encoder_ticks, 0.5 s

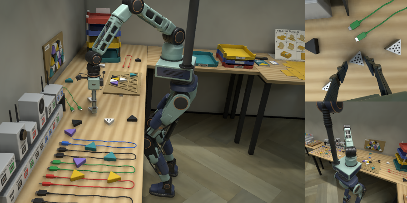R joints -49 53 1 90 -2 37 29, 380 422 33, 0 0 -100, 39 -92 0, 64. Torso joints 360. Base. Camera -204 1808 788, 16 -89 -43, -97 -21 7
1487,2655,2065,3068,2027,2469,2374,64,360,0,0,2048

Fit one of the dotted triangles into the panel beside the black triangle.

1488,2659,2065,3066,2027,2466,2373,43,360,0,0,2048
